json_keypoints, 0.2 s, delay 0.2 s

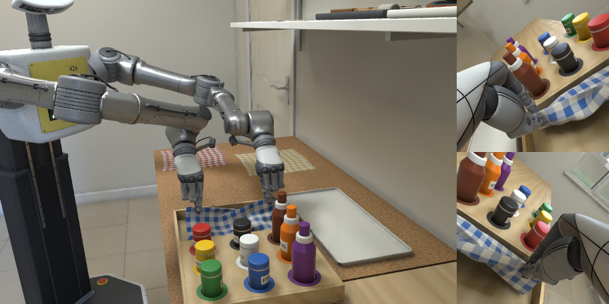R 644 -65 94, 13 -16 -98, 61 -77 20, 0, tips 17 44 135, 18 56 136, 7 49 68, -11 46 60. L 800 57 96, 13 -17 -98, -60 77 -21, 0, tips 17 -43 134, 18 -57 135, 7 -48 68, -11 -46 60. Base. Camera 1177 -867 568, -45 84 -32, 89 46 -4
{"right": {"points": [628.7, -45.5, 211.5, 638.0, -56.9, 92.0, 650.1, -72.3, 96.1], "thumb": [17.3, 43.7, 135.5], "index": [18.0, 55.6, 135.7], "middle": [7.0, 48.5, 67.6], "ring": [-10.8, 46.2, 60.1]}, "left": {"points": [784.5, 77.1, 213.4, 794.4, 65.0, 94.1, 806.5, 49.6, 98.3], "thumb": [17.3, -42.8, 133.9], "index": [17.9, -57.4, 135.4], "middle": [6.9, -48.4, 67.5], "ring": [-10.9, -46.2, 60.2]}, "base": [0.0, 0.0, 0.000]}

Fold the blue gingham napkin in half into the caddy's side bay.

{"right": {"points": [610.0, -19.9, 185.2, 621.8, -35.1, 66.3, 633.8, -50.3, 71.1], "thumb": [22.0, 80.6, 117.7], "index": [24.8, 21.1, 116.7], "middle": [7.0, 48.0, 68.0], "ring": [-10.8, 46.0, 60.4]}, "left": {"points": [765.1, 102.5, 186.1, 776.7, 87.6, 67.2, 788.7, 72.3, 72.0], "thumb": [21.3, -73.7, 118.9], "index": [23.7, -26.8, 119.1], "ring": [-10.9, -46.3, 60.2]}}
